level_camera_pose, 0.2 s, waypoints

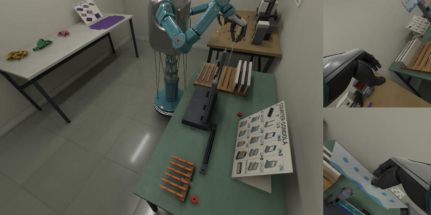R 407 387 867, 5 100 -6, 92 -7 -39, 1, tips 15 40 125, 24 56 125, 6 55 126. L 576 547 1584, 30 87 -40, -51 50 70, 30, tips 15 -25 125, 23 -70 125, 6 -70 125. Base. Camera 1600, -4 74 67, 100 5 0
R602597467505600494592493461001t500500500i500500500m500500500 L644637646530587460449550570030t500500500i500500500m500500500 B500500500

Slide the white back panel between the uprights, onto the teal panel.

R596589457503600494592495461001t501509497i499496499m500495498 L644637646530587460448550570031t500501500
